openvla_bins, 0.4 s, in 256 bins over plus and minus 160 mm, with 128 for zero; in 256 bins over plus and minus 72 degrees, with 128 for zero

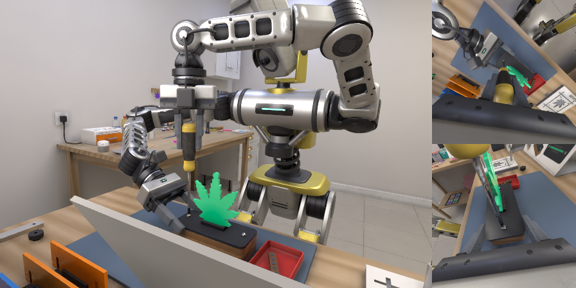R -57 169 559, 73 59 -34, -51 14 -85, 76. L -57 -1 531, -2 98 18, 100 4 -9, 29. Base. Camera 314, 3 -98 -18

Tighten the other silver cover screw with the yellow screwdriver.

128 128 128 128 128 128 152 128 133 129 129 86 121 44 128 128 128
